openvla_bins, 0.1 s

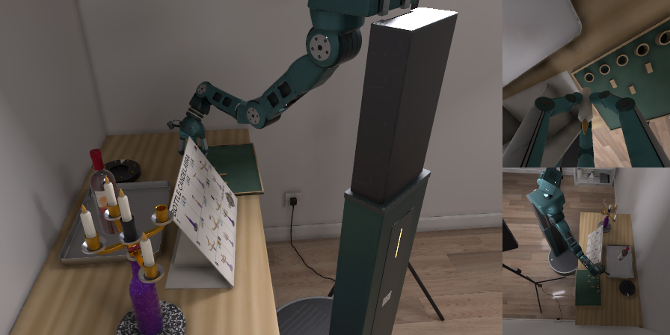R -203 -29 1513, 2 91 42, 82 -26 51, 14, tips 0 -15 152, 13 7 152, -13 8 152. Base. Camera 901, -2 -85 -52

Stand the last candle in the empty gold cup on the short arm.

128 122 124 128 128 128 0 128 128 128 128 128 128 128 128 128 128 128 128
